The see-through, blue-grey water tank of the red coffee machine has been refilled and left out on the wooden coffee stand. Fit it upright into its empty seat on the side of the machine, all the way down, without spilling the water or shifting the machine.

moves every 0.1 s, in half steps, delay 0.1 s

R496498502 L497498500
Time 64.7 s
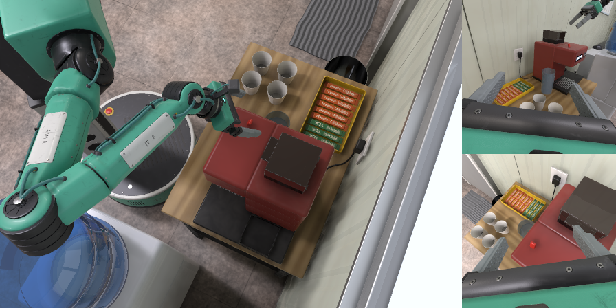C570 R505730364567573516531492405110e409668287 L517749492526507404404511475110e415776544

R497494500 L497494500
R497488500e506492500 L497488503e503488500
R497476500e507482498 L497478503e501478499
R496466502e507470498 L496466502e501466499
R496458502e506462500 L497458500e501460499
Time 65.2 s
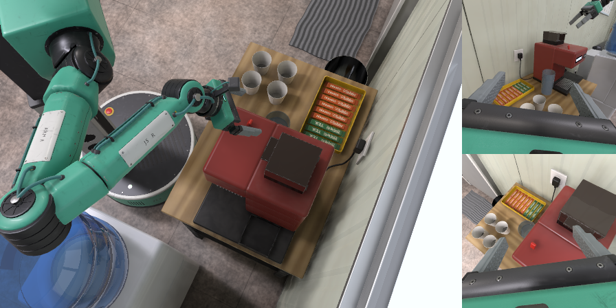C570 R505727364566573516531492405110e409666287 L517745492526507404404510475110e415774544

R496450502e504456501 L497450500e504454501
R497444500e501456501 L496444502e504452501
R497446500e503456500 L496446502e504454501
R497450500e506458500 L497452503e503454500
R497454503e507460498 L497456500e501456499
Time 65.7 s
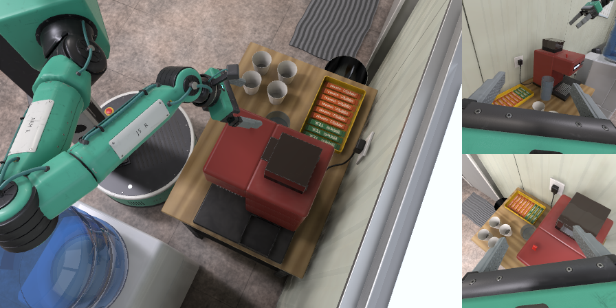C570 R505714364566573516531492405110e408654287 L517732492526507404404510475110e415763545

R497458503e508462500 L497458500e501458499
R496458502e506462500 L497458500e501458499
R497458500e506460500 L497458503e501458499
R497454500e506460500 L496456502e501456499
R496456502e507460498 L496458502e501456499
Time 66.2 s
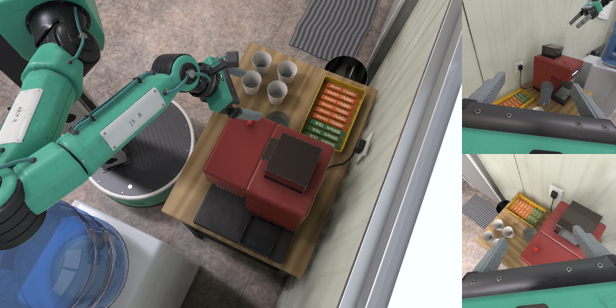C570 R505702364566573516531492405110e408641287 L517720492526507404404510475110e415749545

R496456502e507460498 L496456502e501456499
R496456502e506458500 L497454503e503456500
R497454500e506460500 L497452500e503456500
R496454502e506460500 L497454500e503456500
R496456502e507460498 L496458502e501458499
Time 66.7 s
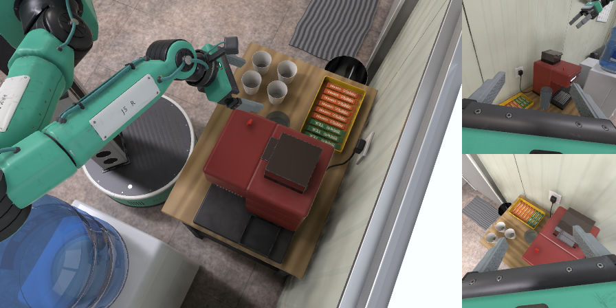C570 R505691364566573516531492405110e408631287 L517710492526507404404510475110e415740545

R496454502e507460498 L497456503e501456499
R497456500e507460498 L496456502e501456499
R497456500e507458498 L497456500e501456499
R496454502e506458500 L497456500e501456499
R496456502e507460498 L496456502e503456500
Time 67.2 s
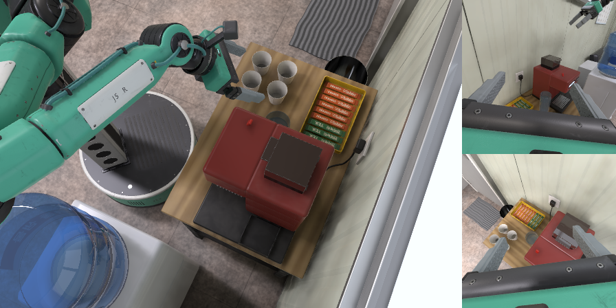C570 R505680364566573516531492405110e408620287 L517699492526507404404510475110e415729545

R496464502e510464498 L496464502e500458497
R496476502e513472498 L496476502e500468497
R496486502 L497486503e501482496
L497494503e504494498
hold
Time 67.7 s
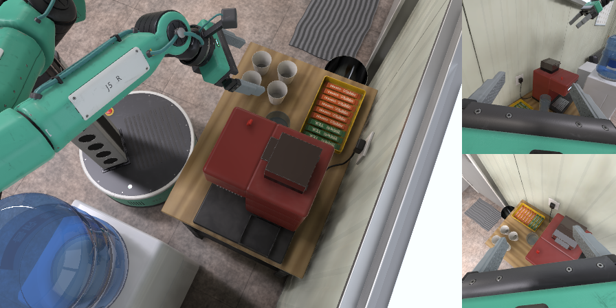C570 R505674364566573516531492405110e409611287 L517692492526507404404510475110e415720544

hold
hold
R497498503
R505512513508504500500
R512530525517510502500
R524552542527514503500
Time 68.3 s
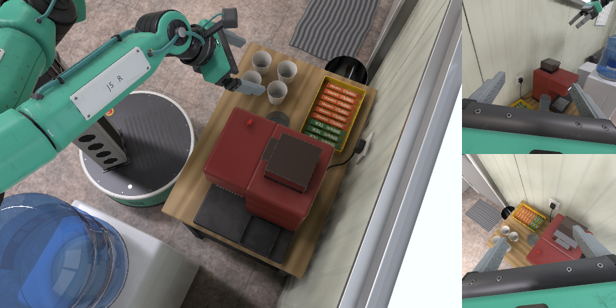C570 R506675365567573517530494405110e410613287 L517692492526507404404510475110e415720544

R532568554534518504500
R537580567538520506500
R537584575538522506500
R534588581537522504500
R531588581535524503500
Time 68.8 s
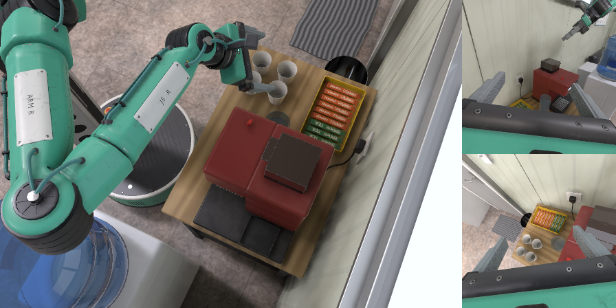C570 R515694380567569527514524404110e433638284 L517693492526508404404510475110e415720544

R530586582535526500500
R529586581537530499500
R527588580537534499500
R526590575540540498500
R523594573545548498500
